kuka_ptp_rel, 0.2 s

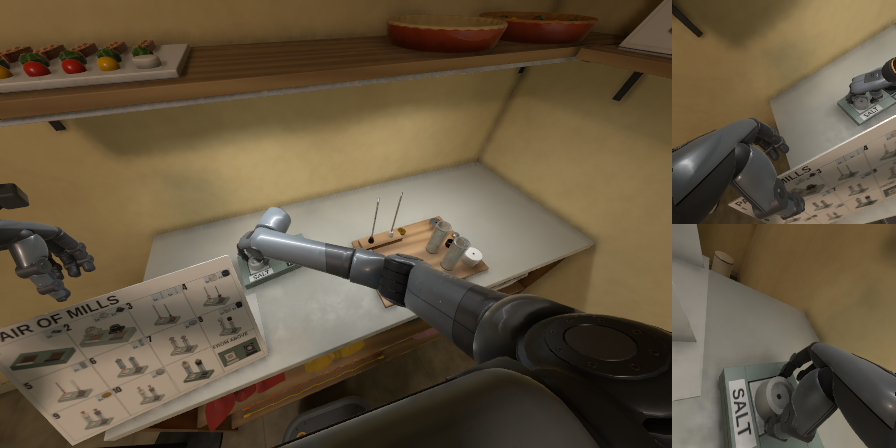R joints 47 9 -55 68 41 -51 3, 608 116 50, 0 -1 -100, 58 81 0, 32, tips 16 11 124, 26 75 125, 6 45 64, -14 42 57. L joints 57 115 -54 114 -78 72 -146, 433 356 338, -34 -9 -94, -90 -26 35, 59, tips 17 -9 124, 27 -85 125, 6 -85 125, -16 -85 121. Torso joints 772. Base. Head -16 47. Camera 127 -22 676, 66 -19 -73, -28 -96 0

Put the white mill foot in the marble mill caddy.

R: PTP_REL {A1 -0.04, A2 0.07, A3 0.03, A4 0.17, A5 -0.03, A6 -0.08, A7 0.05}
R: GRIP(33.2)
R: SET_thumb({thumb_x -0.6, thumb_y -5.7, thumb_z 0.1})
R: SET_index({index_x 0.5, index_y 5.8, index_z 0.6})
L: PTP_REL {A1 0.01, A2 0.03, A3 0.01, A4 0.05, A5 0.01, A6 0.00, A7 0.02}
L: GRIP(59.8)
